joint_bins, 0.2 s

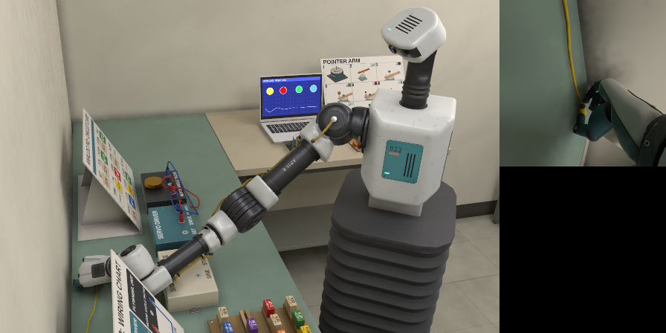R joints 36 35 31 -31 -63 33, 376 -728 2, -61 -41 -68, 56 -83 0, 13, tips 17 27 106, 18 67 107, 6 43 74, -10 40 66, -21 39 60. Torso joints 350. Base. Camera 1354 30 977, -84 -29 -46, -34 94 4

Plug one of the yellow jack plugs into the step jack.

128 128 128 128 128 128 14 128 132 128 128 124 128 128 128 128 128 128 128 128 128 128 128 128 128 128
